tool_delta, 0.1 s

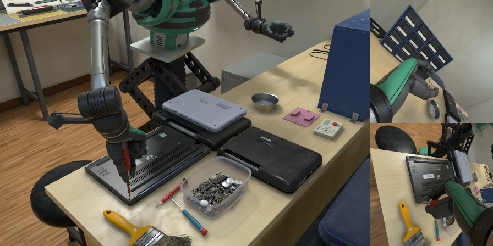R -143 485 593, 13 97 -22, 5 21 98, 9, tips 16 33 124, 25 58 126, 6 57 125, -10 44 56, -22 42 51. L 365 377 1313, -19 2 -98, -98 3 20, 42, tips 15 -18 124, 23 -75 126, 6 -75 125, -10 -40 66, -21 -39 60. Base. Camera 584, -1 51 86, 100 2 0

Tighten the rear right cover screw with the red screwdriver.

R500500500500500500491t501516495i497491497m500496498r500500500l500500500 L500500500500500500501t500500500i500500500m500500500r500500500l500500500 B500500500
